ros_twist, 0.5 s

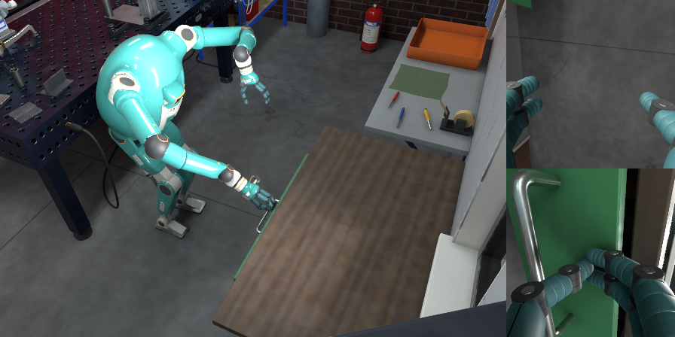R 743 -289 726, 84 0 -53, 53 0 84, 0, tips 0 -6 144, 12 3 146, -12 2 146. L 465 194 861, 31 -7 -95, -95 -1 -31, 99, tips 0 58 146, 12 -58 147, -12 -57 147. Base. Camera 1196 -1342 2078, -32 64 -70, 91 41 -4

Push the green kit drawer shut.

right_twist: {linear: {x: 0.014, y: -0.001, z: 0.001}, angular: {x: 0.00, y: 0.00, z: 0.00}}
right_gripper: {position: 0.000}
right_thumb: {thumb_x: 0.000, thumb_y: 0.000, thumb_z: 0.000}
right_index: {index_x: 0.000, index_y: 0.000, index_z: 0.000}
right_middle: {middle_x: 0.000, middle_y: 0.000, middle_z: 0.000}
left_twist: {linear: {x: 0.000, y: 0.000, z: 0.000}, angular: {x: 0.00, y: 0.00, z: 0.00}}
left_gripper: {position: 0.099}
left_thumb: {thumb_x: 0.000, thumb_y: 0.000, thumb_z: 0.000}
left_index: {index_x: 0.000, index_y: 0.000, index_z: 0.000}
left_middle: {middle_x: 0.000, middle_y: 0.000, middle_z: 0.000}
cmd_vel: {linear: {x: 0.000, y: 0.000}, angular: {z: 0.000}}
